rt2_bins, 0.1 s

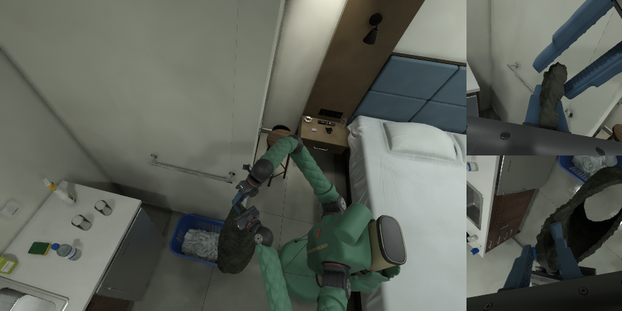R 693 90 1419, 37 37 -85, -60 -61 -52, 33. L 707 88 1376, 74 -66 -13, -67 -75 0, 5. Camera 647 526 2362, 11 -58 -81, -97 -24 4

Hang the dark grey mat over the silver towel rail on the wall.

0 127 127 132 130 127 127 178 129 128 128 128 128 128 255
